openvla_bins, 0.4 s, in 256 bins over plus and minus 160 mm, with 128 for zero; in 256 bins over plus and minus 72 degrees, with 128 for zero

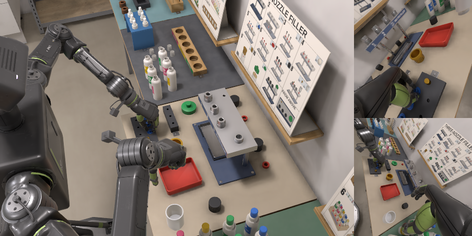R -32 136 1008, 5 68 73, 56 -63 54, 72, tips 15 3 125, 24 90 126, 6 90 126, -10 40 66, -22 39 59. L -106 43 1486, 6 67 74, -97 -14 20, 1, tips 15 -35 124, 16 -58 125, 7 -44 67, -10 -40 59, -21 -39 54. Base. Camera 1151, -5 -67 -74

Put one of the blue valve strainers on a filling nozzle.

128 128 128 128 128 128 193 128 128 128 128 128 128 128 128 128 128 128 128 128 128 128 128 122 121 128 128 128 0 128 128 128 128 128 128 128 128 126 128 127 126 128 127 127 128 128 128
